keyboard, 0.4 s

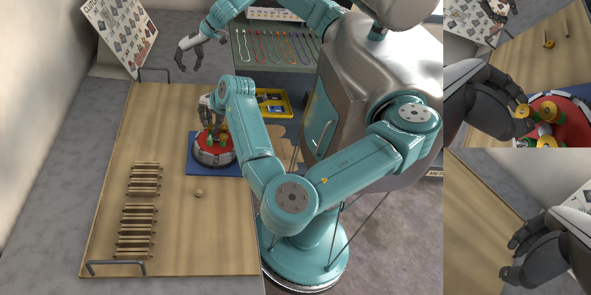R -66 582 945, 0 100 0, -100 0 -4, 26, tips 15 26 125, 24 68 125, 6 67 125. L 15 591 658, -2 100 0, 55 1 -83, 20, tips 15 -27 124, 24 -62 125, 6 -62 125. Base. Camera 1552, 6 72 69, 100 -8 0

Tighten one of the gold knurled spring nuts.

L> d1 e1 x19 thumb 3 -23 -10 index -3 14 -6 middle -1 13 -6
